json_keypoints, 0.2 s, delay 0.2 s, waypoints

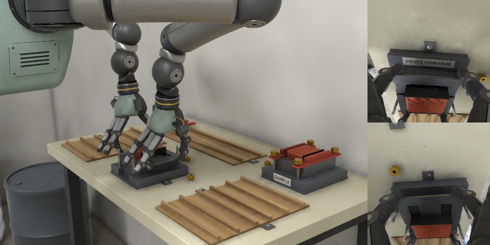R 358 -103 60, 1 15 -99, -100 -1 -1, 79, tips 0 -53 146, 23 97 134, 0 44 147, -23 100 131. L 357 56 58, 0 -14 -99, 100 1 0, 87, tips 0 55 146, 23 -99 132, 0 -49 147, -23 -98 133. Base. Camera -221 -1081 470, 53 81 -27, 83 -55 -3
{"right": {"points": [357.0, -120.5, 178.5, 407.5, -102.3, 60.4, 308.5, -103.1, 59.4], "thumb": [0.0, -52.6, 146.1], "index": [23.0, 96.9, 134.1], "middle": [0.0, 44.0, 147.5], "ring": [-23.0, 100.0, 130.9]}, "left": {"points": [356.7, 73.5, 177.2, 410.0, 57.1, 58.3, 303.1, 55.8, 58.6], "thumb": [0.0, 55.3, 145.9], "index": [23.0, -99.3, 132.1], "middle": [0.0, -49.2, 147.4], "ring": [-23.0, -98.1, 133.1]}, "base": [0.0, 0.0, 0.000]}

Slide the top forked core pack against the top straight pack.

{"right": {"points": [356.3, -98.2, 178.2, 417.9, -79.8, 60.2, 297.0, -80.8, 58.9], "thumb": [0.0, -59.7, 144.8], "index": [23.0, 102.8, 128.4], "middle": [0.0, 58.6, 146.1], "ring": [-23.0, 102.7, 128.9]}, "left": {"points": [356.8, 73.5, 177.2, 415.5, 57.2, 58.2, 297.8, 55.7, 58.6], "thumb": [0.0, 58.4, 145.4], "index": [23.0, -102.8, 129.2], "middle": [0.0, -57.0, 146.6], "ring": [-23.0, -100.9, 130.5]}, "base": [-0.4, -0.3, 0.000]}
